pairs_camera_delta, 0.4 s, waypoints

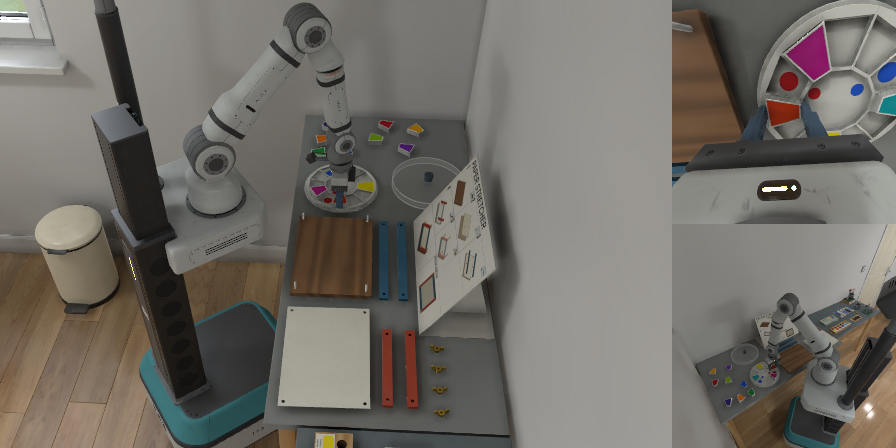R 12 -80 2081, -1 72 69, 5 -69 72, 48. Base. Camera 1414, 1 -72 -69

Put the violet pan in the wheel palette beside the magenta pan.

position x=+0 y=-3 z=-3 rotation rx=+0.1 ry=-0.4 rz=-0.3 grip=+14 | base forward=-1 left=+0 turn_left=+0.0
